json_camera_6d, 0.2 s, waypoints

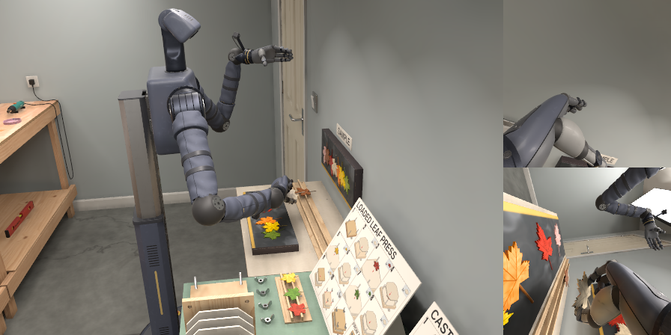R 148 106 1742, 64 32 70, -36 -67 65, 27, tips 16 17 124, 15 75 125, 6 44 70, -10 41 63, -21 39 57. L 106 -449 1861, 45 50 -74, -86 47 -20, 96, tips 15 12 123, 21 -106 124, 4 -106 125, -13 -107 122, -28 -104 102. Camera 857, -5 -93 -37
{"right": {"position": [0.148, 0.106, 1.742], "rotation": [-0.675, 0.668, 0.313, -0.364, -0.671, 0.646], "gripper": 0.027, "thumb": [0.016, 0.017, 0.124], "index": [0.015, 0.075, 0.125], "middle": [0.006, 0.044, 0.070], "ring": [-0.010, 0.041, 0.063], "little": [-0.021, 0.039, 0.057]}, "left": {"position": [0.106, -0.449, 1.861], "rotation": [-0.246, -0.729, -0.638, -0.861, 0.467, -0.202], "gripper": 0.096, "thumb": [0.015, 0.012, 0.123], "index": [0.021, -0.106, 0.124], "middle": [0.004, -0.106, 0.125], "ring": [-0.013, -0.107, 0.122], "little": [-0.028, -0.104, 0.102]}}

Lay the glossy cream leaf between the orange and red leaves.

{"right": {"position": [0.129, 0.109, 1.743], "rotation": [-0.689, 0.654, 0.314, -0.300, -0.651, 0.697], "gripper": 0.012, "thumb": [0.016, 0.020, 0.124], "index": [0.016, 0.072, 0.125], "middle": [0.006, 0.044, 0.070], "ring": [-0.010, 0.041, 0.063], "little": [-0.021, 0.039, 0.057]}, "left": {"position": [0.106, -0.448, 1.861], "rotation": [-0.246, -0.729, -0.639, -0.861, 0.467, -0.202], "gripper": 0.096, "thumb": [0.015, 0.012, 0.123], "index": [0.021, -0.106, 0.124], "middle": [0.004, -0.106, 0.125], "ring": [-0.013, -0.107, 0.122], "little": [-0.028, -0.104, 0.102]}}
